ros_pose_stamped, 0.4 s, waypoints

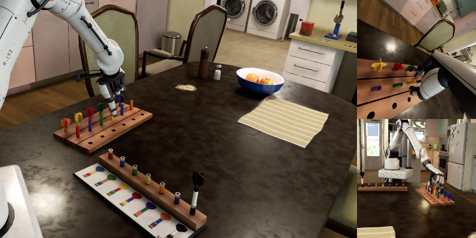R 563 505 66, 25 -5 -97, 17 98 0, 17, tips 22 40 177, 22 95 178, 9 62 105, -14 57 94, -30 55 85. Camera 102 -638 659, 50 74 -45, 85 -51 11
pose: {position: {x: 0.5631, y: 0.5048, z: 0.0665}, orientation: {x: 0.086, y: 0.988, z: -0.013, w: 0.127}}
gripper: {position: 0.0172}
thumb: {thumb_x: 0.0218, thumb_y: 0.0397, thumb_z: 0.1767}
index: {index_x: 0.0220, index_y: 0.0947, index_z: 0.1779}
middle: {middle_x: 0.0093, middle_y: 0.0617, middle_z: 0.1052}
ring: {ring_x: -0.0139, ring_y: 0.0566, ring_z: 0.0936}
little: {little_x: -0.0300, little_y: 0.0553, little_z: 0.0849}

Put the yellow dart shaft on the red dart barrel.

pose: {position: {x: 0.5636, y: 0.5045, z: 0.0608}, orientation: {x: 0.086, y: 0.988, z: -0.011, w: 0.128}}
gripper: {position: 0.0085}
thumb: {thumb_x: 0.0218, thumb_y: 0.0462, thumb_z: 0.1767}
index: {index_x: 0.0220, index_y: 0.0886, index_z: 0.1779}
middle: {middle_x: 0.0091, middle_y: 0.0621, middle_z: 0.1049}
ring: {ring_x: -0.0140, ring_y: 0.0563, ring_z: 0.0931}
little: {little_x: -0.0295, little_y: 0.0553, little_z: 0.0850}
